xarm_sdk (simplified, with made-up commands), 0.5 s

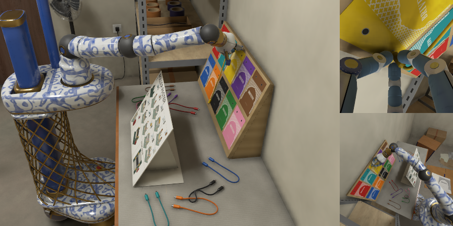R 778 -144 338, 60 60 -53, -73 68 -5, 8, tips 0 -14 147, 11 4 148, -10 3 148. Base. Camera 328 -1496 963, 10 81 -57, 99 -12 -1
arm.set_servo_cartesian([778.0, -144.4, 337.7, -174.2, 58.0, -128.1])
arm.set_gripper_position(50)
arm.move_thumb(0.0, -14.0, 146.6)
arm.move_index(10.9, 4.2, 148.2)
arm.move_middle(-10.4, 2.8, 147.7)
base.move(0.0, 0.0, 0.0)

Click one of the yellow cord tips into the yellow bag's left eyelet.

arm.set_servo_cartesian([781.1, -143.9, 337.0, -174.2, 58.0, -128.1])
arm.set_gripper_position(0)
arm.move_index(-0.5, 0.8, 143.2)
arm.move_middle(0.3, 0.8, 142.9)
base.move(0.0, -0.1, 0.0)
